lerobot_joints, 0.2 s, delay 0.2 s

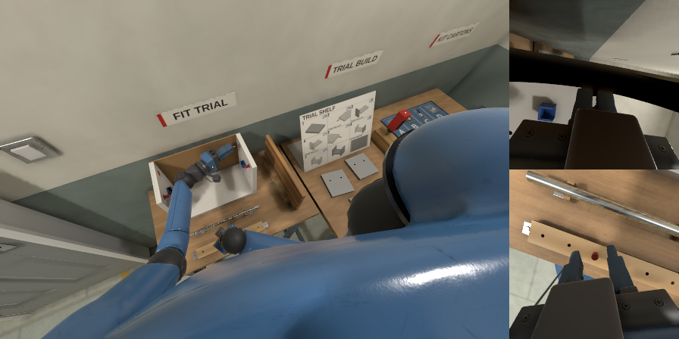R joints -56 -18 113 -9 -77 26, 284 24 71, 30 18 -94, 50 -87 0, 36. L joints -17 17 63 98 -53 -13, 587 -124 217, 35 -94 0, 0 0 100, 10. Torso joints 801. Base. Camera 91 -27 891, 46 -20 -87, -40 -92 0
{"right_j1.pos": -55.7, "right_j2.pos": -18.0, "right_j3.pos": 113.0, "right_j4.pos": -8.7, "right_j5.pos": -76.6, "right_j6.pos": 26.2, "right_grip.pos": 39, "left_j1.pos": -16.9, "left_j2.pos": 17.2, "left_j3.pos": 62.7, "left_j4.pos": 97.7, "left_j5.pos": -53.2, "left_j6.pos": -12.8, "left_grip.pos": 11, "t1.pos": 801.4, "forward.pos": 0.0, "left.pos": 0.0, "turn_left.pos": 0.0}

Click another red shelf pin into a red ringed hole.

{"right_j1.pos": -55.6, "right_j2.pos": -18.0, "right_j3.pos": 113.1, "right_j4.pos": -8.6, "right_j5.pos": -76.6, "right_j6.pos": 26.2, "right_grip.pos": 39, "left_j1.pos": -18.9, "left_j2.pos": 18.5, "left_j3.pos": 59.8, "left_j4.pos": 100.2, "left_j5.pos": -52.2, "left_j6.pos": -15.6, "left_grip.pos": 0, "t1.pos": 801.4, "forward.pos": 0.1, "left.pos": -0.1, "turn_left.pos": 0.0}
